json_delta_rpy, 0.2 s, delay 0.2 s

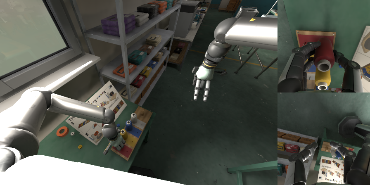R 607 -248 1221, 3 0 -100, -100 0 -3, 34, tips 0 -27 145, 23 103 129, 0 25 147, -23 102 130. L 309 191 889, 0 0 -100, 35 94 -1, 41, tips 0 30 145, 23 -16 146, 0 -28 147, -23 -17 146. Base. Camera 134 13 1648, 65 11 -75, 16 -99 0

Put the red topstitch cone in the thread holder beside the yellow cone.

{"left": {"position": {"x": -1.1, "y": -0.3, "z": -0.3}, "grip": 0.40, "thumb": {"thumb_x": 0.0, "thumb_y": 4.9, "thumb_z": 0.2}, "index": {"index_x": 0.0, "index_y": -5.4, "index_z": 0.2}, "middle": {"middle_x": 0.0, "middle_y": -5.5, "middle_z": 0.2}, "ring": {"ring_x": 0.0, "ring_y": -5.5, "ring_z": 0.3}}}
